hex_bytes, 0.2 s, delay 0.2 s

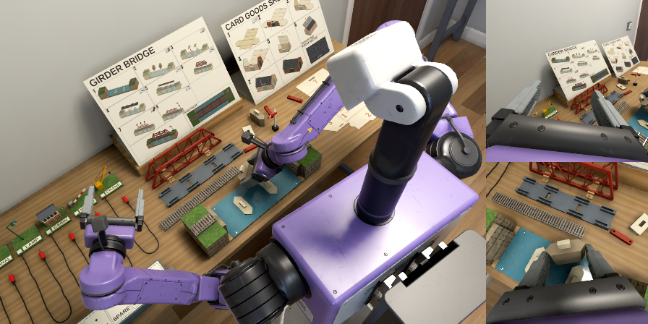R -63 891 607, -54 82 20, 26 -6 96, 67. L -350 681 422, -12 9 99, 93 36 8, 94. Base. Camera 964, -7 81 59, 100 9 0

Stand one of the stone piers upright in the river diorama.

81579980E93A8D46DA6AA800800800800800800000800800800
